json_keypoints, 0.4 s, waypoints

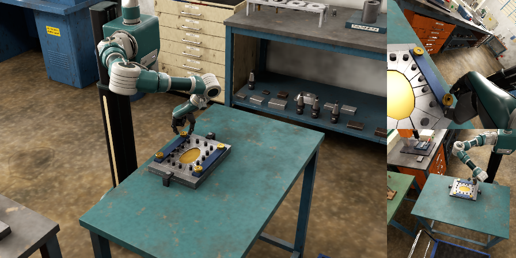R 415 -227 62, 0 2 -100, -92 -39 -1, 19, tips 14 23 124, 15 71 126, 7 43 74, -10 40 65, -21 39 59. Base. Camera 1163 -1477 993, -41 74 -53, 88 48 -3
{"arm": {"points": [415.6, -229.0, 181.9, 433.3, -219.5, 62.0, 397.6, -234.7, 61.8], "thumb": [14.4, 23.3, 123.9], "index": [14.7, 70.9, 125.7], "middle": [6.7, 43.4, 73.6], "ring": [-10.2, 40.2, 65.4], "little": [-21.4, 39.4, 58.6]}, "base": [0.0, 0.0, 0.000]}

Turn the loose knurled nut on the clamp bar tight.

{"arm": {"points": [415.6, -229.7, 181.4, 419.5, -209.9, 61.6, 412.0, -247.5, 61.3], "thumb": [14.1, 23.6, 123.2], "index": [14.7, 70.5, 125.7], "middle": [6.7, 43.1, 73.6], "ring": [-10.3, 40.2, 65.8], "little": [-21.4, 39.2, 59.6]}, "base": [-0.1, 0.0, 0.000]}
